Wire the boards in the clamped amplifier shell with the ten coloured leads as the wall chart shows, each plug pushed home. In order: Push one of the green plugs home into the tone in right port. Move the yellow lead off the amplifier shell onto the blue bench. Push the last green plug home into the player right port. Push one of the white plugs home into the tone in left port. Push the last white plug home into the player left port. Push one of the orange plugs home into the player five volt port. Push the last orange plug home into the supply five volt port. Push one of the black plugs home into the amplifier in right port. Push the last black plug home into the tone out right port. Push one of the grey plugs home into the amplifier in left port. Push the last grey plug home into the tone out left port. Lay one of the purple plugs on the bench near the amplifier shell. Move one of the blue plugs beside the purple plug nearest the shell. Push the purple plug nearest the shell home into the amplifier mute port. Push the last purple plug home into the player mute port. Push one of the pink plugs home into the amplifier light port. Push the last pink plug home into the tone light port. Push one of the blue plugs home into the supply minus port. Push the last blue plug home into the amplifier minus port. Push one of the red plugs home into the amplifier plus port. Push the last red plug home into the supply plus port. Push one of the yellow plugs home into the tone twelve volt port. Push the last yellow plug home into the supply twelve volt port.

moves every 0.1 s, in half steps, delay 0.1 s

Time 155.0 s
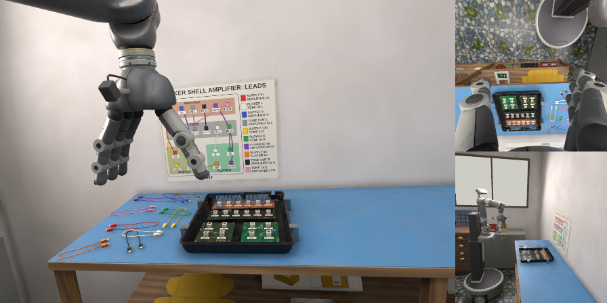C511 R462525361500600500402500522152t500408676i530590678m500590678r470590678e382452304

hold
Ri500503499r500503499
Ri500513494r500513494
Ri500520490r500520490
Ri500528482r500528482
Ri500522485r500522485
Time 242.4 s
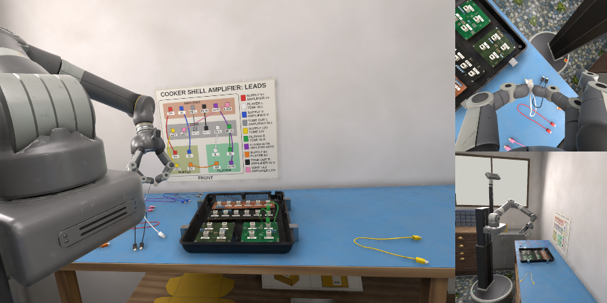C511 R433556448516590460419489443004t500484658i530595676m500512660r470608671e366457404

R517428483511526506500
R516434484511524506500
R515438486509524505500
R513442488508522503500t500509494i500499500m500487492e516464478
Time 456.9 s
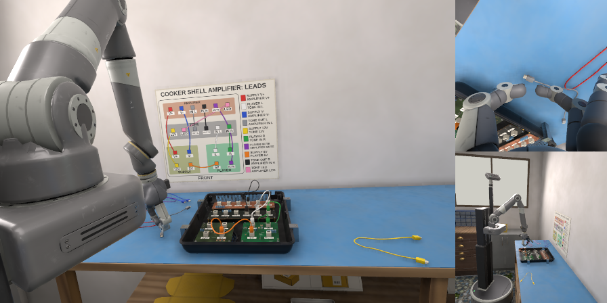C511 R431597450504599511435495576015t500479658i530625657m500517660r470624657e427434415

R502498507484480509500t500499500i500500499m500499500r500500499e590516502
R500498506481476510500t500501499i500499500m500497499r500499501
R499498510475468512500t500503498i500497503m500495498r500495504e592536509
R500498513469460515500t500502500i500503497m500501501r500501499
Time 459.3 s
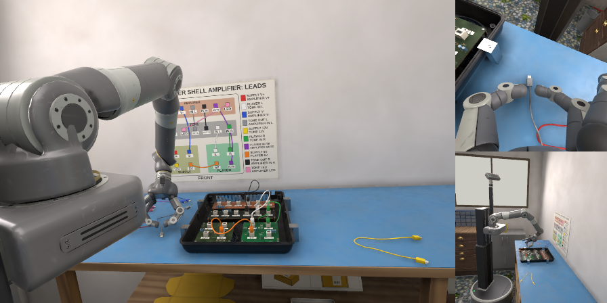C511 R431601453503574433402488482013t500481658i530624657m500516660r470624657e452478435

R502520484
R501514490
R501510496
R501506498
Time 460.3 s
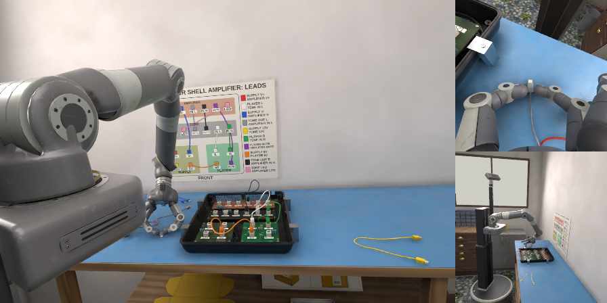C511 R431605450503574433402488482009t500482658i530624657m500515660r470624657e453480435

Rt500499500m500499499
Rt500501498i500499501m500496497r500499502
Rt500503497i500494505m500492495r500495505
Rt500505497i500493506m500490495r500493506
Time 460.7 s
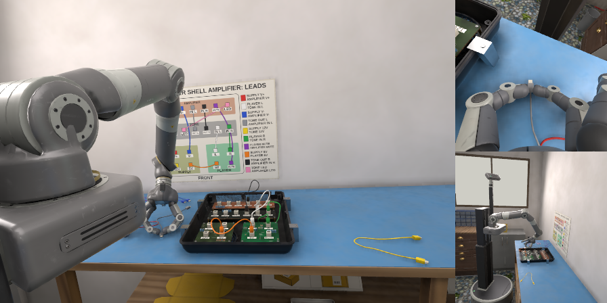C511 R431605450503574433402488482006t500484658i530624657m500513660r470624657e453480435

Rt500504498i500492506m500493497r500493506
Rt500505497i500492506m500492496r500492506
Ri500492506r500492506
R502500501t500506497i500492505m500491496
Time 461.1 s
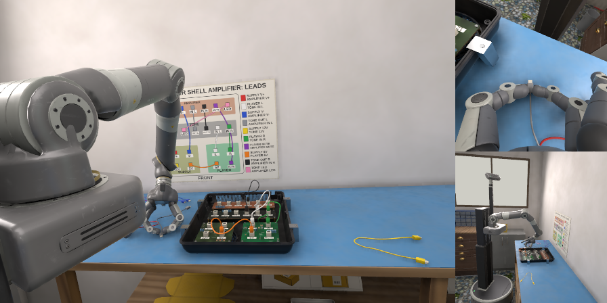C511 R431605450503574433402488482005t500484658i530615665m500512660r470620661e454480435

R502496501i500492505r500492506
R502486501i500492505r500492506
R503474499i500492505r500492506
R500470500i500492505m500493496r500492505
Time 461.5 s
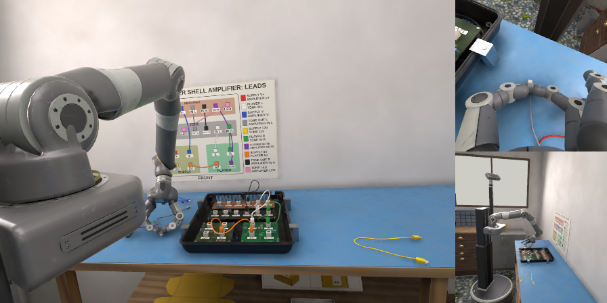C511 R431603450503574433402487482005t500484658i530606670m500512660r470614666e454478435

R500472500t500504498i500492504m500496498r500492505
R501482498t500503498i500496502r500493504
Ri500500499r500495503
R500498500i500503498m500496498
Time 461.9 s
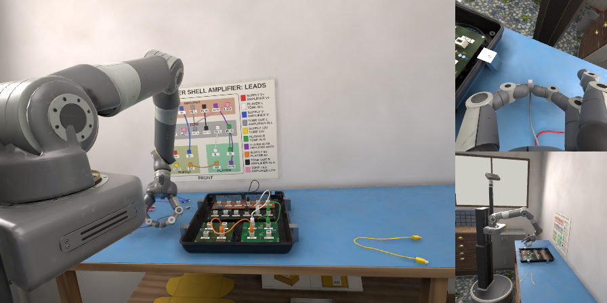C511 R431598450503575434402488482005t500484658i530597675m500512660r470605672e454474434

Ri500504498
hold
R503494510503498499500t500504498i500501500m500494497r500499500
R507482528510496497500t500505497i500497502m500493496r500498501
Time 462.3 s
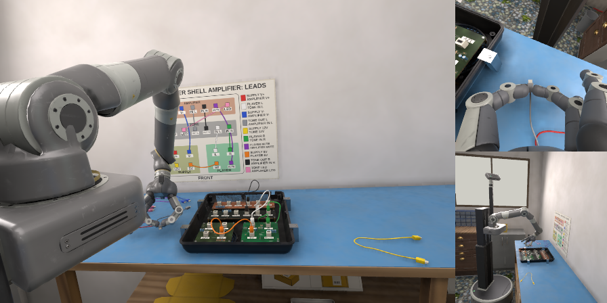C511 R431597450503574433402488482005t500484658i530601673m500512660r470602673e454474434

R515464554519496494500i500495502m500492496r500497501
R524444583529494491500i500495502r500495502
R533426611541490487500
R539408637552490484500i500498501r500496502
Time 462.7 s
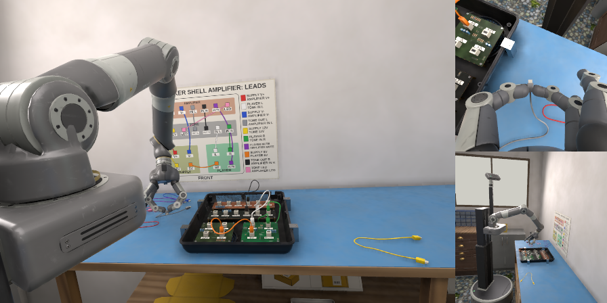C511 R436588465511585448403498476005t500484658i530596675m500512660r470598675e452466432

R539394643557492484500t500506497e492422463
R537386630558494484500t500507497m500490495e497420454
R533382605557496488500t500508496m500488494
R525376574555496494500t500509495m500486492
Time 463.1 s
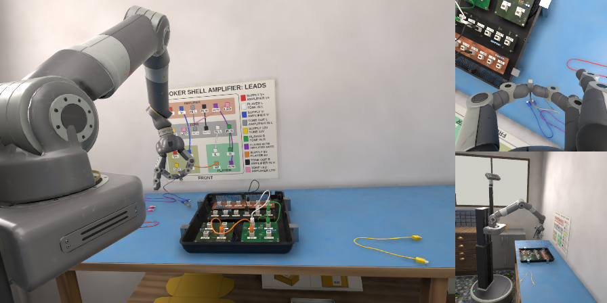C511 R444565496523597488405520475005t500484658i530595676m500512660r470595676e450449424

R523372544552496497500t500510494m500485491
R526370517549496500500t500511493m500483490
R532372505545494505500t500509494i500499500m500485491
R542376502544492507500t500508495m500487493r500499500
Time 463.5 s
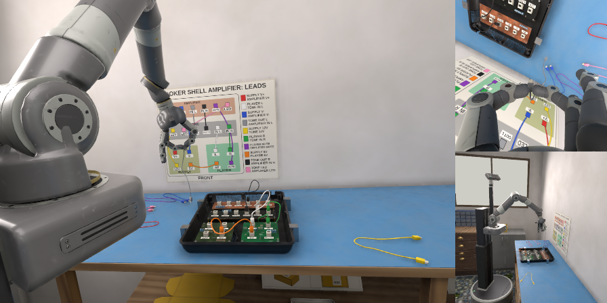C511 R450536505524594526406529482004t500484658i530595676m500512660r470595676e451428405

R557390507543494511500t500507496m500489494
R570410512540496514500t500508495m500487493
R584438515535496514500t500509494m500486491
R593464518528498516500t500510493m500484490r500501500
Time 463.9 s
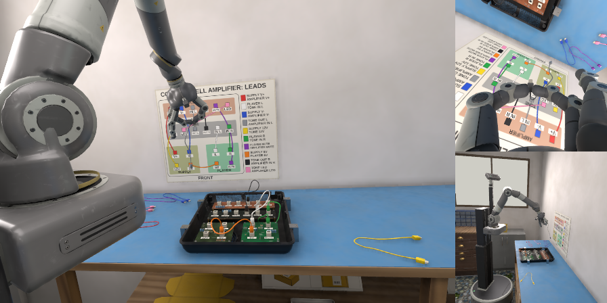C511 R463513508516582555404526487004t500484658i530594676m500512661r470594676e454414383

R596482521526498517500t500511493m500483490
R604492524521500518500
R613498523518502521500
R619502525515502522500t500510494m500485491
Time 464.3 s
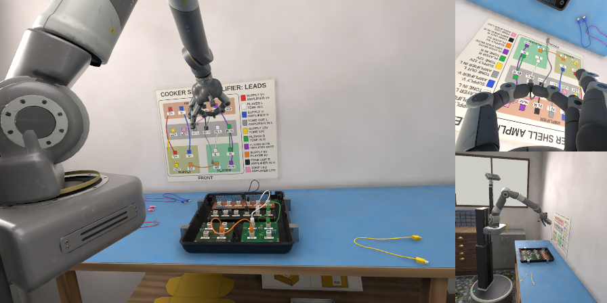C511 R484509513505573568402516491004t500484658i530594676m500512661r470595676e470417376

R622504526514500522500t500511493m500483490
R620508525510500520500
R616514526505498521500
R610522526503496520500t500508495i500499501m500487493r500499500
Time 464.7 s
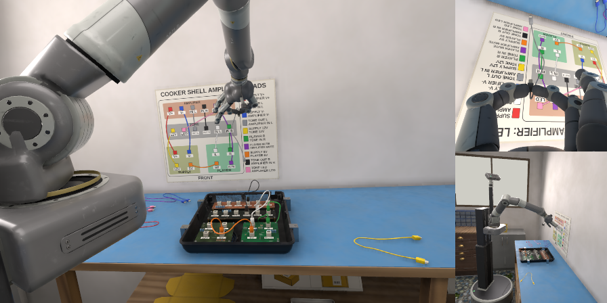C511 R511509519494568573400500492004t500484658i530594676m500512661r470595676e496435373

R596534521498496518500t500507496m500490495
R581544518493494514500t500506496m500491495
R567554519490494511500i500501500
R565576519485496505500t500507496m500489494r500501500
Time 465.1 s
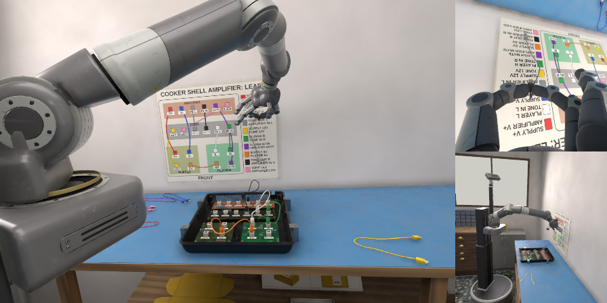C511 R531518523482569570402486488004t500484658i530593677m500512661r470594677e510458380

R562596517485500499500t500508495m500488493
R550606513490504492500t500509494m500486491
R535608508491504488500t500510494m500484491
R518606502493504489500t500511493m500483490
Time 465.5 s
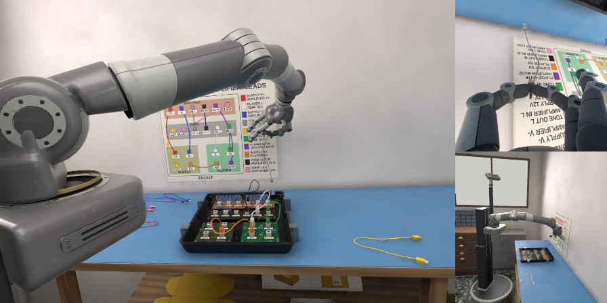C511 R543539526482575563402486489004t500484658i530595677m500512661r470595676e509476395

R505606498496502494500
R493604491494498498500
R481602487493496502500t500509494i500499500m500486492r500499500
R474598484494496504500t500508495m500488493
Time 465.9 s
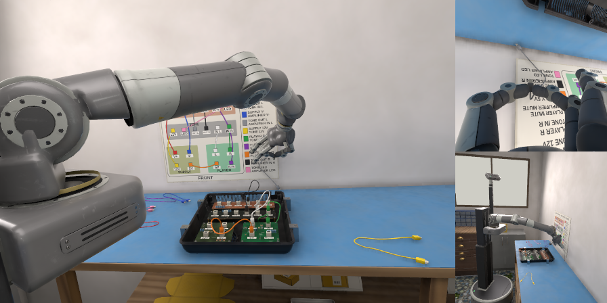C511 R543563525484579559401488488004t500484658i530595677m500512661r470595677e509487399

R469590481494494506500t500505497i500499500m500492496
R466572477491492507500
R460548475490492509500i500501500
R453520471491494507500r500501500
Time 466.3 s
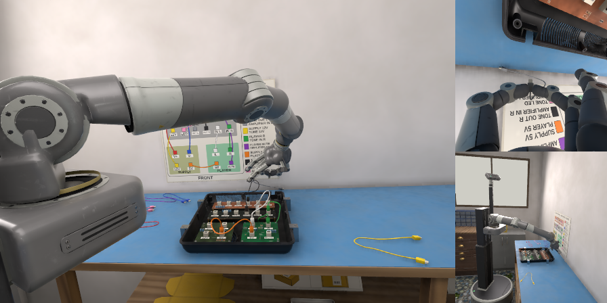C511 R536582520476581554403482484004t500484658i530593677m500512661r470593677e509496399

R449496465494496504500
R442480460497496503500t500506496m500491495e525450454
R436476458
R432480457m500492496
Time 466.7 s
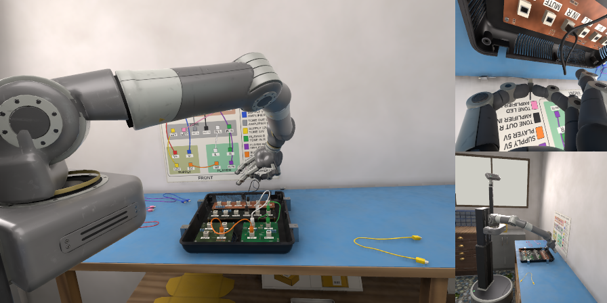C511 R524581512473582550404479482004t500484658i530594677m500512661r470595677e513489392

R429488456
R432504457
R440520460t500505497e500468481
R452534468
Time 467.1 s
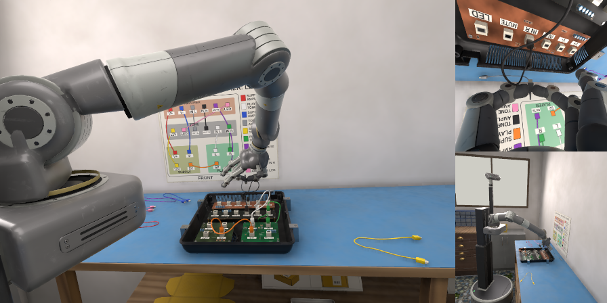C511 R508580503473582550404479482004t500484658i530594677m500512661r470595677e516477383

R462540476m500491495
R476542485
R486536491
R493528495
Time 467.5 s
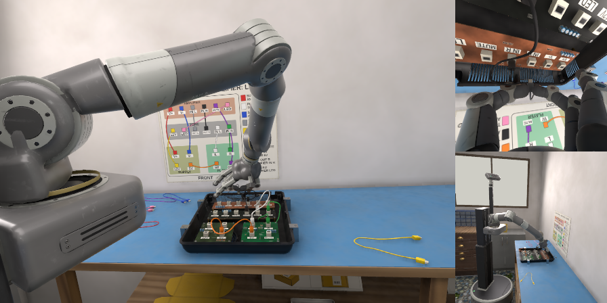C511 R501589498472582550404478482004t500484658i530594677m500512661r470595677e516476382

R498518499
R500510500
hold
hold
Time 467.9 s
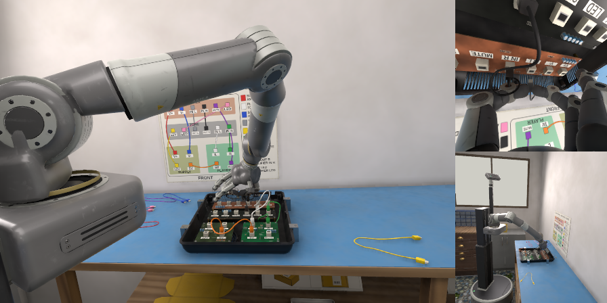C511 R501592498472582550404478482004t500484658i530594677m500512661r470595677e516479383

hold
hold
R502510501501498504500
R502520501499496508500
